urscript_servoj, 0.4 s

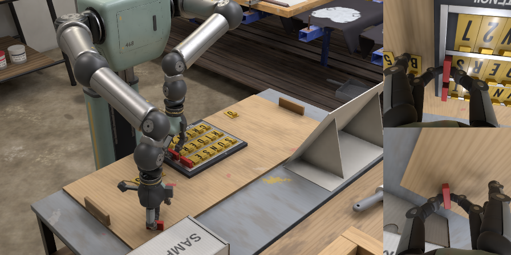R joints 94 26 -125 39 -72 30 -23, 667 -390 38, -4 3 -100, -63 77 5, 8, tips 0 -14 144, 23 85 142, 0 11 146, -23 86 142. L joints 98 -7 -109 88 -65 8 96, 447 -133 48, 0 -9 -100, -1 100 -9, 7, tips 0 13 143, 23 -78 145, 0 -12 145, -23 -78 145. Torso joints 754. Base. Camera 1558 -1018 987, -65 57 -51, 67 74 -3
servoj([1.6369, 0.4624, -2.1870, 0.6855, -1.2520, 0.5273, -0.4098]) # right
rq_move(240) # right
set_thumb([0.000, -0.014, 0.144]) # right
set_index([0.023, 0.085, 0.142]) # right
set_middle([0.000, 0.011, 0.146]) # right
set_ring([-0.023, 0.086, 0.142]) # right
servoj([1.7135, -0.1226, -1.9054, 1.5311, -1.1323, 0.1421, 1.6776]) # left
rq_move(241) # left
set_thumb([0.000, 0.013, 0.143]) # left
set_index([0.023, -0.078, 0.145]) # left
set_middle([0.000, -0.012, 0.145]) # left
set_ring([-0.023, -0.078, 0.145]) # left
set_torso([0.754])
set_base([0.000, 0.000, 0.0000])

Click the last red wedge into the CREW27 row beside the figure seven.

servoj([1.6348, 0.4576, -2.1919, 0.6742, -1.2519, 0.5354, -0.4140]) # right
rq_move(255) # right
set_thumb([0.000, 0.006, 0.135]) # right
set_middle([0.000, -0.019, 0.129]) # right
set_ring([-0.023, 0.090, 0.139]) # right
servoj([1.7070, -0.1282, -1.9103, 1.5255, -1.1317, 0.1404, 1.6765]) # left
rq_move(255) # left
set_thumb([0.000, -0.006, 0.134]) # left
set_middle([0.000, 0.019, 0.129]) # left
set_torso([0.753])
set_base([0.000, 0.000, -0.0002])
